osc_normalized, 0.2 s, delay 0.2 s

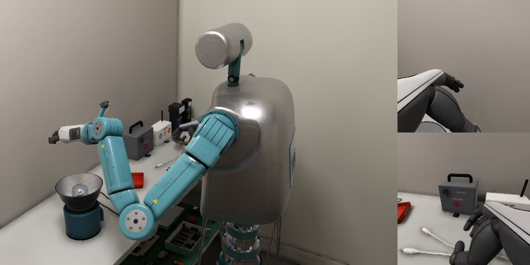R 376 -346 63, 14 65 -75, 98 -21 0, 15, tips 18 26 106, 17 68 108, 7 44 74. L 547 212 314, 45 -70 -55, -84 -54 -1, 96, tips 15 12 123, 21 -106 124, 4 -106 125. Base. Camera -183 1228 878, 26 -87 -41, -95 -30 4

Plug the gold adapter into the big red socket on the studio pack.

[0.044, -0.284, 0.015, 0.005, -0.013, 0.078, 0.68, 0.000, 0.000, 0.000, 0.000, 0.000, 0.000, 0.000, 0.000, 0.000, 0.000, 0.000, 0.000, 0.000, 0.000, 0.000, -1.00, 0.000, 0.000, 0.000, 0.000, 0.000, 0.000, 0.000, 0.000, 0.000, 0.000, 0.000, 0.000]
